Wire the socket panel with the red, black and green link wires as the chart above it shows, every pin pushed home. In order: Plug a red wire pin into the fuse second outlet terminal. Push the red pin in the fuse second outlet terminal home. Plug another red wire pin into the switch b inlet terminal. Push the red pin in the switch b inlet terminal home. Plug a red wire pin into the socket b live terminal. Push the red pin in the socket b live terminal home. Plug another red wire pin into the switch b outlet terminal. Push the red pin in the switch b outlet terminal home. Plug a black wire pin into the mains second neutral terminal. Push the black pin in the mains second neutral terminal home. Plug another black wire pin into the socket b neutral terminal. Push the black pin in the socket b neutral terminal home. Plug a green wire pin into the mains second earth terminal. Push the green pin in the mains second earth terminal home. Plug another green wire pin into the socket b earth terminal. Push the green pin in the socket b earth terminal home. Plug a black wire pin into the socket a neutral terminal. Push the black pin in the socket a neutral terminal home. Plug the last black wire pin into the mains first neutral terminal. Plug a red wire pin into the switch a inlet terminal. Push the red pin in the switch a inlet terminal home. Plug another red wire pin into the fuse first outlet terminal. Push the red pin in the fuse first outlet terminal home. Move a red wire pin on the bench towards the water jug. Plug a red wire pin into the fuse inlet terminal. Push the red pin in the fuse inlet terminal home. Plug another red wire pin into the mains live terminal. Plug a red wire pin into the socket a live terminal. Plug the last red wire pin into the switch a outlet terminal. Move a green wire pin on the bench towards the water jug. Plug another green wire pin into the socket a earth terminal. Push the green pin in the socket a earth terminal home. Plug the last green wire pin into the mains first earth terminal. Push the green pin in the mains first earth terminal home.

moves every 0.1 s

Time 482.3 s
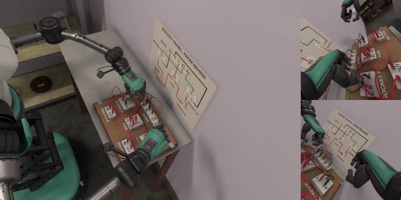C554 R523683336534582547548442566005t517532606i518562608m506544575r490540566l479539559e429673249 L502699391520597489426522564013t521476606i518438608m507456574r490460566l478461560e402664453

L499493500t496492500
hold
L500500500
hold
hold
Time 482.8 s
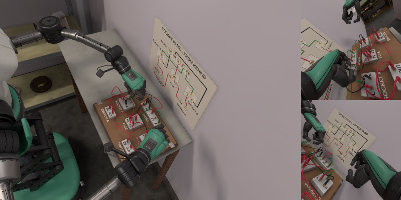C554 R523684336534582547548442566005t517532606i518562608m506544575r490540566l479539559e429673249 L502698391520597489426523564005t517468606i518438608m507456574r490460566l478461560e402663453

L500500500
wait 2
L500498500500498500500
L500495500501496500500
L499493500502493500500e499484500
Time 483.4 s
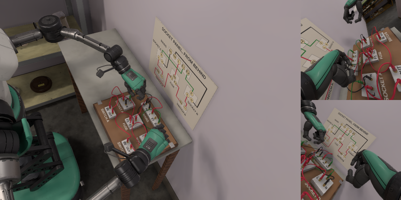C554 R523684336534582547548442566005t517532606i518562608m506544575r490540566l479539559e429673249 L502696391520597490424522561005t517468606i518438608m507456574r490460566l478461560e402662453

L499492499503490500500
L499494497504486501500
L499497496504484501500
L498500496504483501500
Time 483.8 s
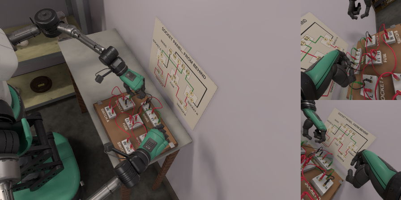C554 R523684336534582547548442566005t517532606i518562608m506544575r490540566l479539559e429673249 L501694390520598499413518546005t517468606i518438608m507456574r490460566l478461560e401653451

L498501495504482501500
L499502495505481500500
L499502495505482500500e506484481
L499501496505482500500e507486479
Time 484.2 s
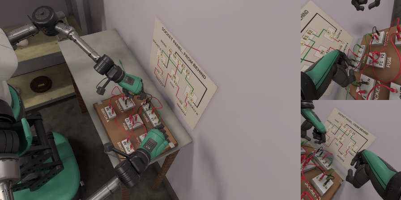C554 R523684336534582547548442566005t517532606i518562608m506544575r490540566l479539559e429673249 L501695389518598511404515523005t517468606i518438608m507456574r490460566l478461560e403646445

L499501496505482500500e507487477
L499503495504482500500e508493477
L500501495504482500500e509498476
L499505496504485501500e510509481
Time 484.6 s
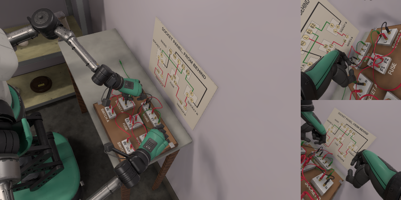C554 R523684336534582547548442566005t517532606i518562608m506544575r490540566l479539559e429673249 L501696387514597519401514501005t517468606i518438608m507456574r490460566l478461560e407643436

L499507497503488501500e509514486
L499511498502491500500e507515491
L500513499502493500500e506514492
L500514500502495500500e505513494
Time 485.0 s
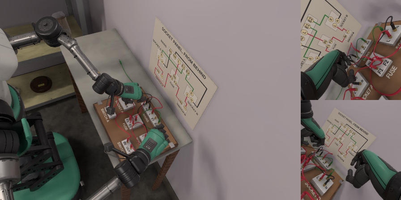C554 R523684336534582547548442566005t517532606i518562608m506544575r490540566l479539559e429673249 L500700387510596524402514487005t517468606i518438608m507456574r490460566l478461560e410649432

L500513500501496500500e504510495
L499509500501497500500e503510497
L499507500e502510499
Le501506500
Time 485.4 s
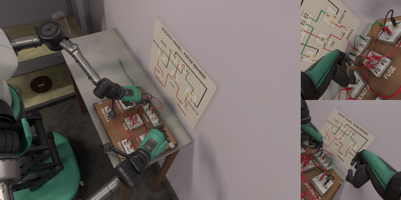C554 R523684336534582547548442566005t517532606i518562608m506544575r490540566l479539559e429673249 L500704387509596526402513483005t517468606i518438608m507456574r490460566l478461560e411653430

hold
hold
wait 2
L500501500
L500504500e501508501
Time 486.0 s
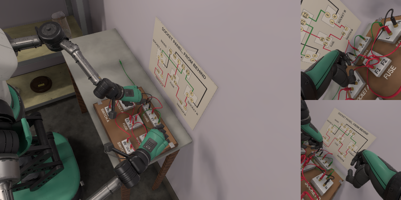C554 R523684336534582547548442566005t517532606i518562608m506544575r490540566l479539559e429673249 L500705387509596526402514483005t517468606i518438608m507456574r490460566l478461560e411654430

L500507499e502512501
L500508500e502512501
L500509500e501511501
L500508500e501511500
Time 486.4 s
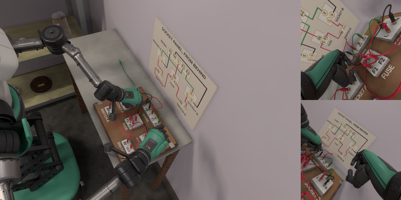C554 R523684336534582547548442566005t517532606i518562608m506544575r490540566l479539559e429673249 L500709387508596526402513483005t517468606i518438608m507456574r490460566l478461560e412659431

L499507500e501511500
L499506500e501510501
hold
hold
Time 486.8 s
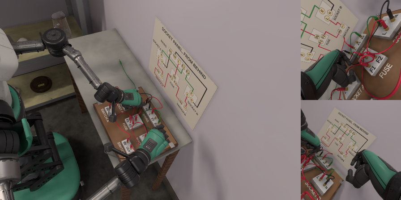C554 R523684336534582547548442566005t517532606i518562608m506544575r490540566l479539559e429673249 L500711387508596526402513483005t517468606i518438608m507456574r490460566l478461560e412662431

hold
hold
Li500503500
Lt500498500i501505500
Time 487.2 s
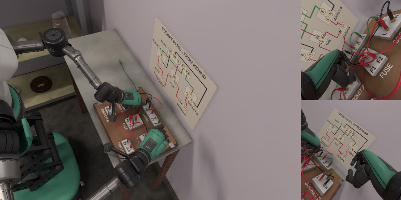C554 R523684336534582547548442566005t517532606i518562608m506544575r490540566l479539559e429673249 L500711387508596526402513483004t517467606i518439608m507456574r490460566l478461560e412662431

Lt500497500i501505500
Lt500496500i500505500
Li500505500
Lt500498500i500505500
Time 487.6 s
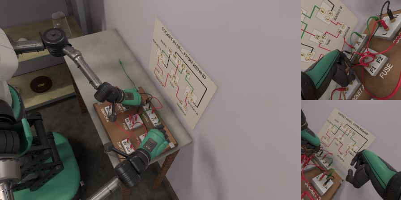C554 R523684336534582547548442566005t517532606i518562608m506544575r490540566l479539559e429673249 L500711387508596526402513483000t517463607i519446608m507456574r490460566l478461560e412662431

Lt500498500i501505499
Lt500497500i501505499
Lt500496500i501505499
Lt500495499i501505498
Lt500497498i500503498
Lt501493496i501507495m500500498r500499498l501499498
Lt501490494i502510493m500500497r500500497
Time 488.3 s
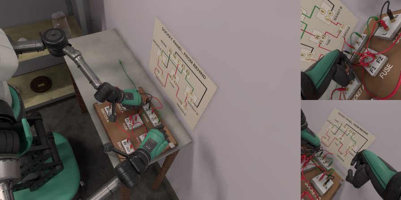C554 R523684336534582547548442566005t517532606i518562608m506544575r490540566l479539559e429673249 L500711387508596526402513483000t518462607i519448609m507456574r490460566l479461559e412662431

Lt501489494i502511493m500500497r500500497l501499497
Lm500500497r500500497
Lm500500497r500500497l500500498
Lm500500497r500500497l500500498
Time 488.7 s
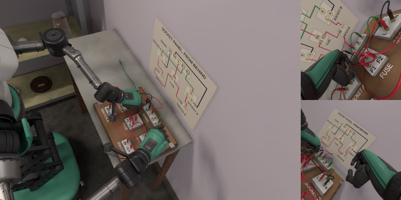C554 R523684336534582547548442566005t517532606i518562608m506544575r490540566l479539559e429673249 L500711387508596526402513483000t518460606i520450608m507456569r490460561l479460556e412662431

Lm500500497r500500497l500500498
Li501509494m500500497r500500497l500499498
Lm500500497l500499498
Lm500500497r500499498l500499498
Lm500500497l500499498
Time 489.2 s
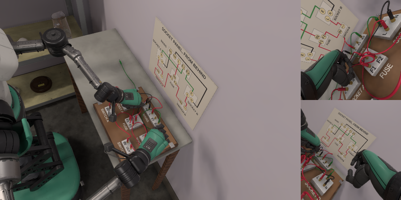C554 R523684336534582547548442566005t517532606i518562608m506544575r490540566l479539559e429673249 L500711387508596526402513483000t518460606i520450608m507456565r490460558l479459553e412662431

Lm500499498r499499498
Lr499499499
hold
Lr500498499
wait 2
Lt500492496i501507495m500500501r500500501
Lt500498498i500500498m500501505r500502503l501501503
Lt500504500i499492499m500502508r500501505l501503505
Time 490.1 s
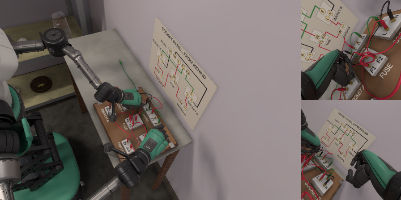C554 R523684336534582547548442566005t517532606i518562608m506544575r490540566l479539559e429673249 L500711387508596526402513483000t518460606i520450607m507455564r490458557l478459552e412662431

Lt499507500i498490500m500500506r500501505l500502504
Lt500507501i498490501m500500506r500501504
Lt500504501i499495501m500500504r500500502l500500502
Li500499500r500500502
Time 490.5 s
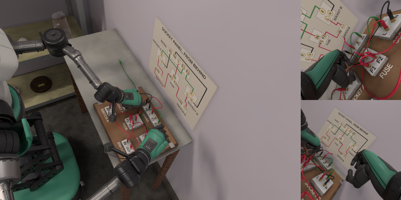C554 R523684336534582547548442566005t517532606i518562608m506544575r490540566l479539559e429673249 L500711387508596526402513483004t518467606i518439608m507456572r490459562l478461556e412662431

Lr500500502
Li500501500r500500502l500500502
Lt500499500r500500502
hold
Lr500501501l501500501
L500500500
L500501500e500506500
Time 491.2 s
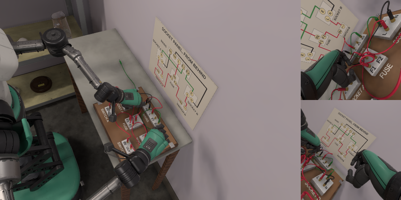C554 R523684336534582547548442566005t517532606i518562608m506544575r490540566l479539559e429673249 L500711387509596526402513483003t518466607i518439608m507457574r490460566l479461559e412662431

L500502500e500509500
L500503500e500509500
Le500507500
hold
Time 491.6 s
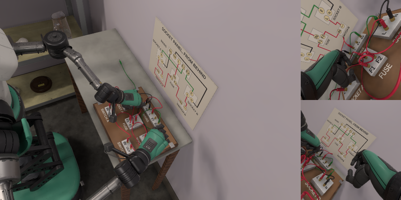C554 R523684336534582547548442566005t517532606i518562608m506544575r490540566l479539559e429673249 L500712387508596526402513483003t518466607i518439608m507457574r490460566l479461559e412666431

L500500500
hold
hold
Lt500498500i501503500
Lt500496500i501505500
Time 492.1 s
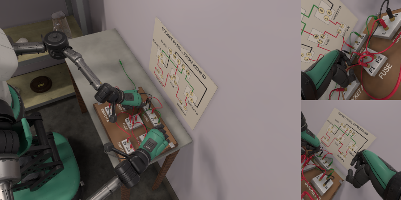C554 R523684336534582547548442566005t517532606i518562608m506544575r490540566l479539559e429673249 L500712387508596526402513483002t518466607i519441608m507457574r490460566l479461559e412666431

hold
Li500505500
Lt500498500i500505500
Li500505500
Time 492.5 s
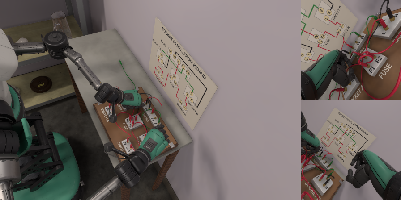C554 R523684336534582547548442566005t517532606i518562608m506544575r490540566l479539559e429673249 L500712387508596526402513483000t518462607i519447608m507457574r490460566l479461559e412666431

Lt500498500i501505499
Lt500496500i501505499
Lt500495499
Li500503499
Lt500495499
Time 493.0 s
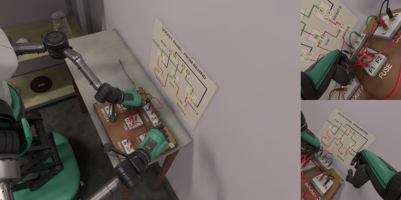C554 R523684336534582547548442566005t517532606i518562608m506544575r490540566l479539559e429673249 L500712387508596526402513483000t517460607i519450608m507457574r490460566l479461559e412666431

Lt500495499
Lt500494499
hold
Lt501497498i501503498
Lt501495496i501506496m500500499r500500499l500500499
Lt502493495i502508495m500500497r500500497l500500497
Lt502492495i502508494
Lm500500497r500500497l501500497
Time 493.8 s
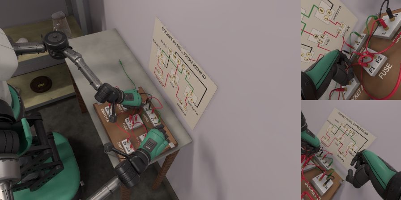C554 R523684336534582547548442566005t517532606i518562608m506544575r490540566l479539559e429673249 L500712387508596526402513483000t517459607i519450608m507456572r490460564l479461558e412666431

Lm500500497r500500497l501499498
L499499500m500500497l501499498
L498498499m500500497r500500497l500500498
L496497498m500500497l500500498
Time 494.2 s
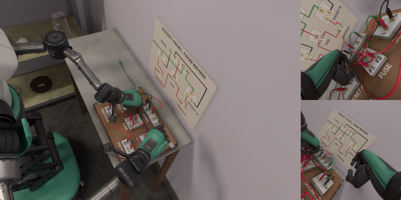C554 R523684336534582547548442566005t517532606i518562608m506544575r490540566l479539559e429673249 L500712387508596526402513483000t517459607i519450608m507456568r490460560l479460554e412666431

L495497498m500500497r500499497l500500498
L495497498m500500497l500499498
L496497498m500500497
L496497498m500499498r499499498l500499499
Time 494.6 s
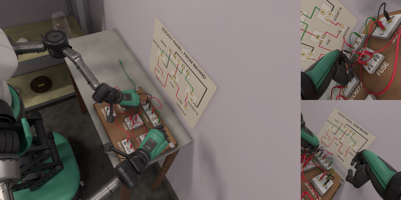C554 R523684336534582547548442566005t517532606i518562608m506544575r490540566l479539559e429673249 L498711386509596526402513483000t517459607i519450608m507456565r491459558l479460552e412665432

L495497498l500499499
L495497497
L495497497r500498499
L495497498
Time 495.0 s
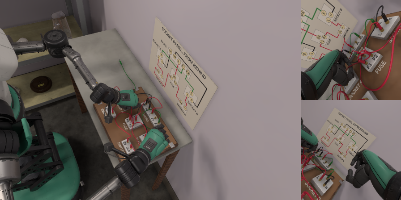C554 R523684336534582547548442566005t517532606i518562608m506544575r490540566l479539559e429673249 L496709384509596526402513483000t517459607i519450608m507455563r490458556l478458551e412665432

L495496498
L495496498
L495497497
L496498498
